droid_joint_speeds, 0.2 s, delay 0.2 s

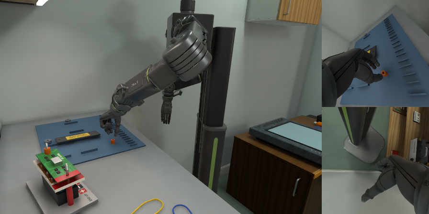R joints -58 10 -3 131 3 -72 -75, 86 -249 804, -5 -60 -80, 10 79 -60, 81, tips 13 -10 103, 18 89 104, 3 90 105, -11 90 102, -24 88 86. L joints 41 80 -85 126 36 -27 29, 356 245 915, 0 0 -100, -76 64 0, 21, tips 12 -22 105, 20 -56 105, 6 -56 106, -8 -34 55, -18 -33 50. Torso joints 843. Base. Camera 220 1046 1285, -6 -95 -31, -100 5 3

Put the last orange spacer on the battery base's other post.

[0.00, 0.00, 0.00, 0.00, 0.00, 0.00, 0.00, 0.00, 0.000, 0.000, 0.000, 0.000, 0.000, 0.000, 0.000, 0.000, 0.000, 0.000, 0.000, 0.000, 0.000, 0.000, 0.000, -0.16, -0.13, 0.01, -0.19, -0.23, 0.10, 0.12, 0.68, 0.000, 0.000, 0.000, 0.000, 0.000, 0.000, 0.000, 0.000, 0.000, 0.000, 0.000, 0.000, 0.000, 0.000, 0.000, 0.000, 0.000, 0.000, 0.00]
